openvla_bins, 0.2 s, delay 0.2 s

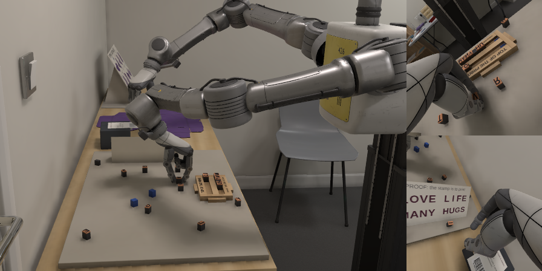R -217 -94 1647, -3 95 30, -62 22 -75, 9, tips 16 33 134, 17 68 135, 7 47 80, -11 44 72. L -74 128 1376, -3 95 31, -99 1 -12, 3, tips 16 -37 134, 17 -65 136, 7 -47 74, -10 -45 66. Base. Camera 577, 3 -95 -31

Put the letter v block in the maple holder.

128 128 128 128 128 128 23 128 128 128 128 128 128 128 128 128 128 128 128 128 128 128 128 128 128 11 127 131 129 127 125 129 128 128 128 128 128 128 128 128 128
